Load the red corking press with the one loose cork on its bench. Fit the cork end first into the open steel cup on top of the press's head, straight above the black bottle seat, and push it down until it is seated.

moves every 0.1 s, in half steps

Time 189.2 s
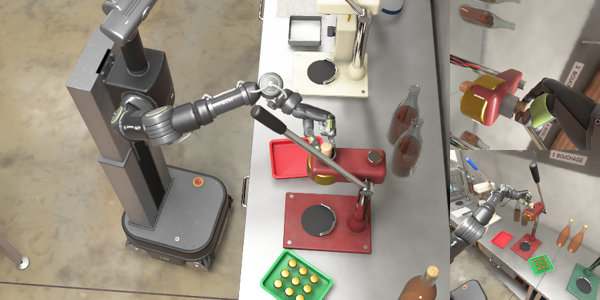C560 R537858454519550415598495518014t516529613i519568613m506551562r488548555l474546551e430847468

R501512492518500503500
R502516490515500505500t506525490
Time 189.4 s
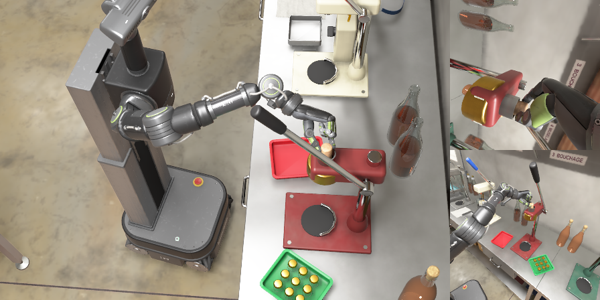C560 R537858454518555418598494518014t515529613i519568613m506551562r488548555l474546551e430847468

R501522492509500504500
R501524494506500503500
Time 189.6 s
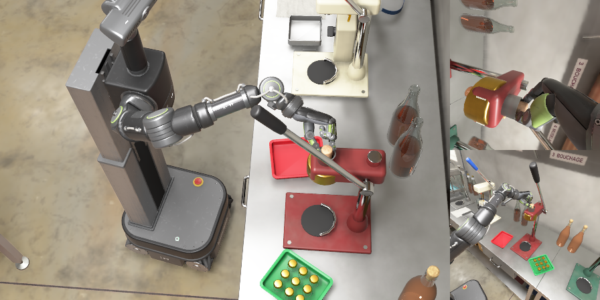C560 R537860453518557420598494518013t515530613i519568613m506551562r488548555l474546551e430848467

R500520498t508525490i502480495
hold
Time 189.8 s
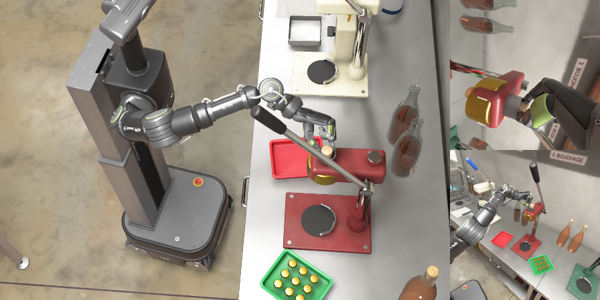C560 R537860453519557420598494518013t515531613i518569613m506551562r488548555l474546551e430848467

R502510498
R502502498
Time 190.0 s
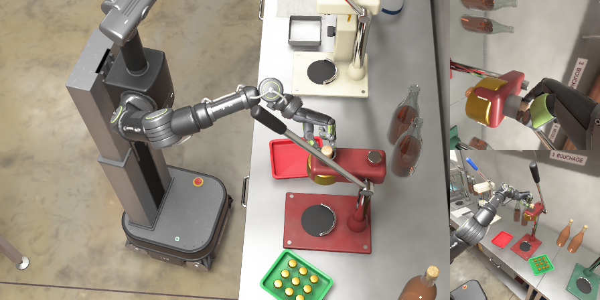C560 R537860453518557420598494518013t515531613i518570613m506551562r488548555l474546551e430848467

R504498499
R502494500
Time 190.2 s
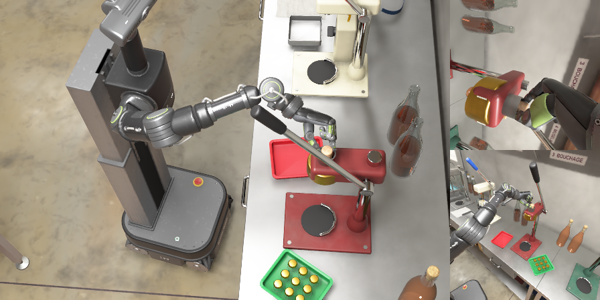C560 R537859453518558420598495518013t517530613i518569613m506551562r488548555l474546551e430848467

R502492500
R502490502
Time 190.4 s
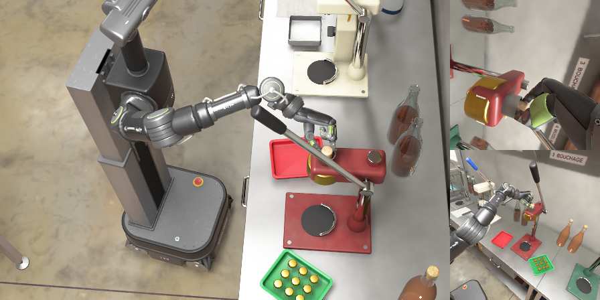C560 R537859452517558420598496518013t518530613i518569613m506551562r488548555l474546551e430848468

hold
R499492504
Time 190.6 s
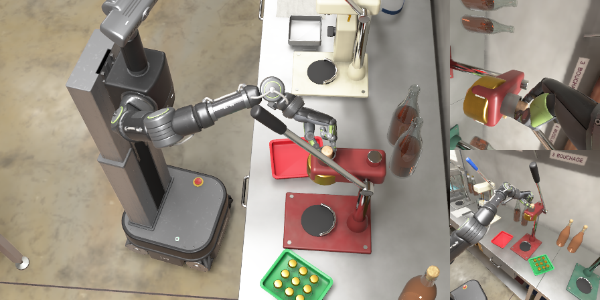C560 R537859452517558420598496518013t519530613i518569613m506551562r488548555l474546551e431848468

hold
hold
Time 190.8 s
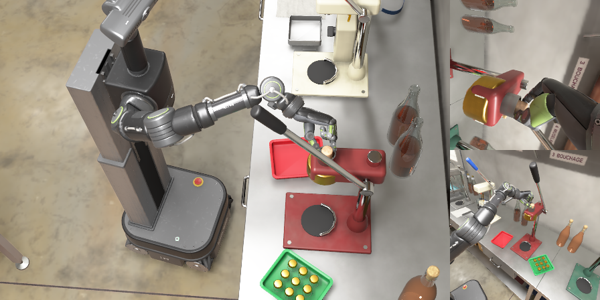C560 R537859452517558420598496518013t519530613i518569613m506551562r488548555l474546551e430848468

hold
R499500504t503526489i504477494
R499504504t503527489
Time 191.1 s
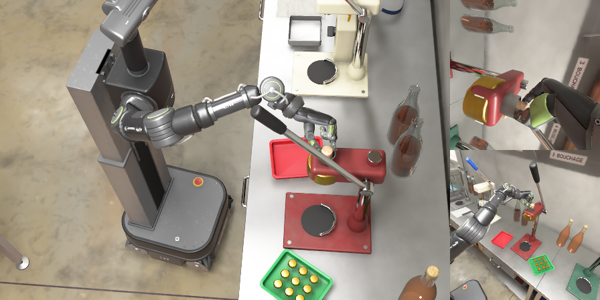C560 R537859452518558420598495518013t519530613i519569613m506551562r488548555l474546551e430848468

R499510506
R499514506i503476493
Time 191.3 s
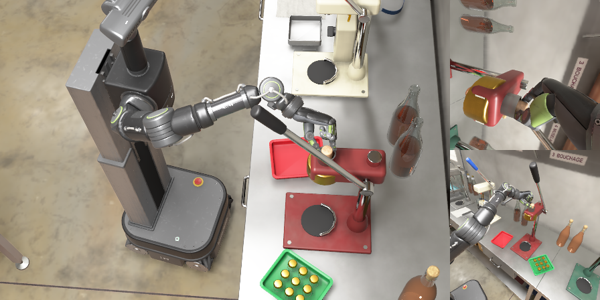C560 R537859452518557420598494518013t518531613i520569613m506551562r488548555l474546551e430848467

R501518504
R502520502
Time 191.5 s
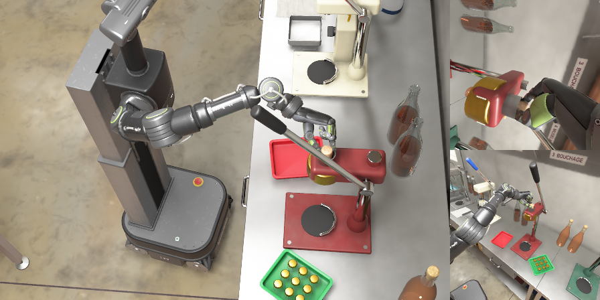C560 R537859453518557420598494518013t516531613i519570613m506551562r488548555l474546551e430848467

R502520500
R502520498
